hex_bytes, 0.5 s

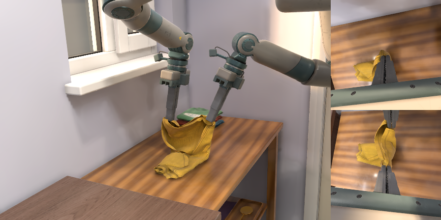R 131 362 1171, -43 90 -2, 48 25 84, 3. L -3 375 1242, -18 98 -3, 49 11 87, 2. Base. Camera 1285, -1 27 96, 100 5 0

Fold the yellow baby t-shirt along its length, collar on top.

7D99FB86486784C831FFF7D89AF89C82083D7F9FFF800800800
